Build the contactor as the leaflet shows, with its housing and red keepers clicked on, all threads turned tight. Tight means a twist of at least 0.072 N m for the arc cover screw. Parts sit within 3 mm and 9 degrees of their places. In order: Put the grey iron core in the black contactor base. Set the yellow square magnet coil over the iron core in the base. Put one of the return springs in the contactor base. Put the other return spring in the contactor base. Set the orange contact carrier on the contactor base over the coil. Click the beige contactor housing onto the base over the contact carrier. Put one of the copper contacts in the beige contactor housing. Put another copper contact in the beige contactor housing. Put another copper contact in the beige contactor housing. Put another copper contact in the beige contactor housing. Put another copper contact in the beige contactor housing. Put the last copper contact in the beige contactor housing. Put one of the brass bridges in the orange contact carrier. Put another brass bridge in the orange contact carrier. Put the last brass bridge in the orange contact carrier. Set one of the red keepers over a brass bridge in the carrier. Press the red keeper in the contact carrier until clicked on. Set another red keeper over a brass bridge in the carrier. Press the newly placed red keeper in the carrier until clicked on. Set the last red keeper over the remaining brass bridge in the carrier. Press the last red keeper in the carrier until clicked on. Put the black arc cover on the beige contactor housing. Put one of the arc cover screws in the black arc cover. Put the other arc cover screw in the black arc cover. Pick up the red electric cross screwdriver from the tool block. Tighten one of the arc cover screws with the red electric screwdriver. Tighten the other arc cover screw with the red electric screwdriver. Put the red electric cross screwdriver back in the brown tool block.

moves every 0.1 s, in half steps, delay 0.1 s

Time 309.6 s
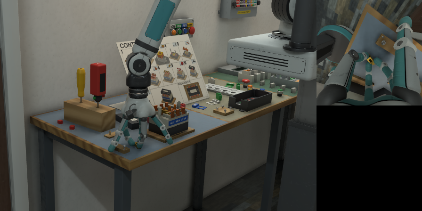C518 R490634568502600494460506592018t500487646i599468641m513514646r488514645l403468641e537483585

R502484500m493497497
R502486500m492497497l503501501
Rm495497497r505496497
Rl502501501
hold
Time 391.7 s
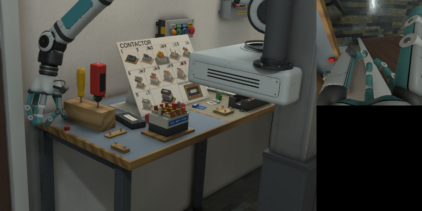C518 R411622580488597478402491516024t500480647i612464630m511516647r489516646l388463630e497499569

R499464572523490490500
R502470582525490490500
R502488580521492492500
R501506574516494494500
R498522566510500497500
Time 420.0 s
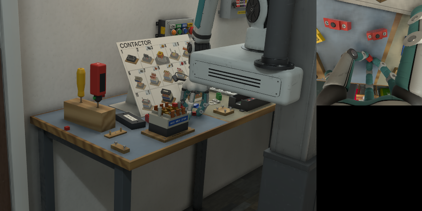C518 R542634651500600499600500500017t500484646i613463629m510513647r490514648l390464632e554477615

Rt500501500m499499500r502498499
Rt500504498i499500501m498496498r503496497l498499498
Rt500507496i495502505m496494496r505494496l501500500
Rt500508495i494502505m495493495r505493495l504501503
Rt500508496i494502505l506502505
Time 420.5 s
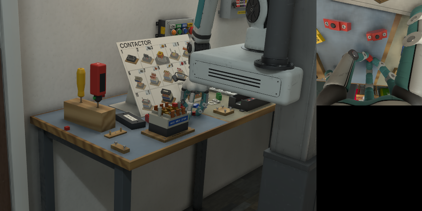C518 R542634652500600499600500500013t500485647i612464630m508511647r492511647l391464633e554478615

Rt500507497i494502505m497495497r503494497l504502503
Rt500505498i494502505m497496498r502495498
Ri494502505
Rt500506497i496501503
R502492498i499500500
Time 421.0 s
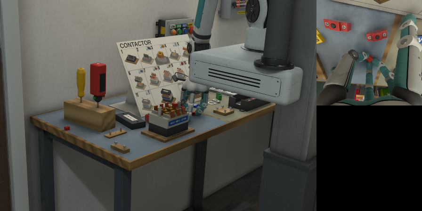C518 R542634652500600499600500501012t500485647i602467638m508511647r493511647l402468641e554477615

R504484498502498502500
R507474493503486506500
R511468487503474508500
R514472483503470510500
R514480483505472512500t500507496m497494496r503495497
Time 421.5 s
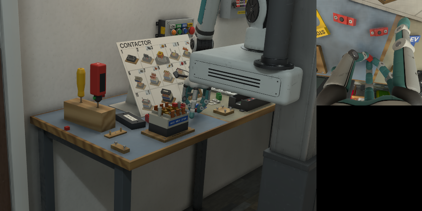C518 R543630650497600501599503510012t500485647i597468642m508511647r492511647l402469642e556473612

R515482485505472514500t500508495i504499497m496493496r504494496l497499498
R513486485505472514500
R513490487507474513500t500508496i503499498l498499498
R513492485507476511500t500506497m496495497r502495498
R513492487507476511500t500508496m495494496r503494497
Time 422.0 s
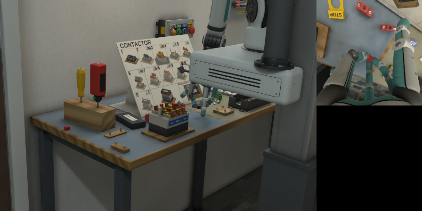C518 R546625646484599504592514537011t500485646i596469642m509511647r493510647l403468642e564467610

R511492487509476513500t500506497m497495497r502496498
R513492485511476513500i504499497l495498497
R513492485511474513500l494498496
R514490483511470515500t500507497
R516490482516468517500t500507496m496494496r503495497l497499498
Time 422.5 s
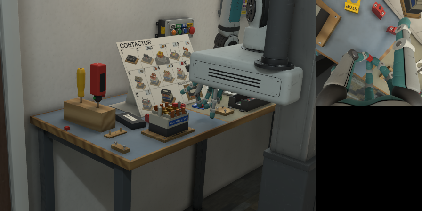C518 R549623642471595508579519559012t500485646i597469642m509511647r492510647l402468641e571466609

R518490480520466518500t500508496i503499498m495494496r503494497
R518490480522464520500
R518494478524466520500
R516502480524468522500m496493496r504495497
R516508480524470522500
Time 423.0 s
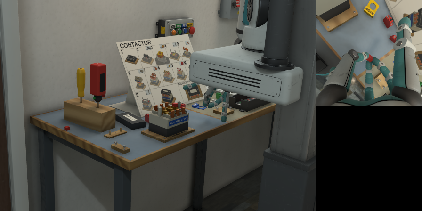C518 R553621638454588513556518581011t500486646i598468641m509511647r492509647l400467640e581466610

R516512482524474524500m495492495r504498498l501500500
R516514482526476524500
R514514483528476521500
R514512481528476521500m494493495l504502502
R514512481530478521500r504498498l506502503
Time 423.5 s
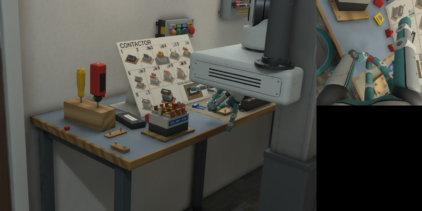C518 R556624634433572518531506595010t500486646i598468641m509511647r493509647l401468640e597477616

R514514483530480521500
R514514483530482521500l506502503
R511520485528486519500
R507530489520492516500r503499498
R503530494511496513500t501505497r503500499
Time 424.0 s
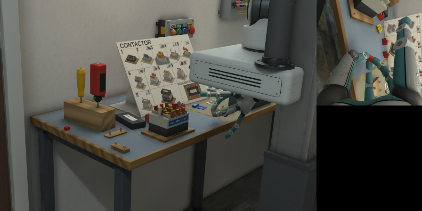C518 R560628630417552522515484597010t500486646i598468641m509511647r493509647l409470644e613494619

Ri502499498m494494496l499500500
R500502498i503499498l498499499
Rt501505498r502499499l498499499
Rt501504498l498499499
hold
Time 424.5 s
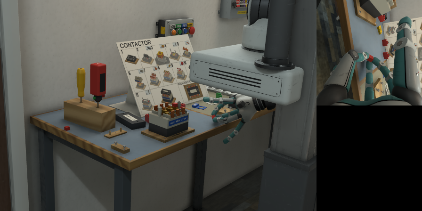C518 R560632629414545523515480597011t500486646i599468641m509511647r493510647l408470644e617502620

hold
hold
Rt501505498i501500499m493493495l499500499
R498500498
hold
hold
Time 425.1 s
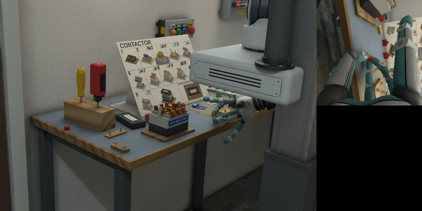C518 R560632629414546523515480597011t500486646i599468641m509512647r492510647l407470643e616502620

R500498500
hold
hold
R500504496504500500500
R502510496508500499500
R504512496510500497500
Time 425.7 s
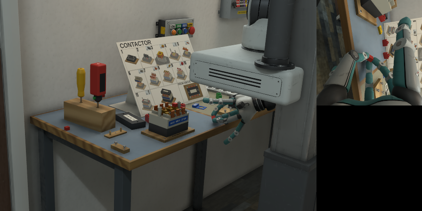C518 R560632629414545523515478596011t500486646i598469641m509512647r492510647l406470643e617502620

R504512496510500497500
hold
R500502498
hold
hold
Rt500500499i501500500m501502500r499502500
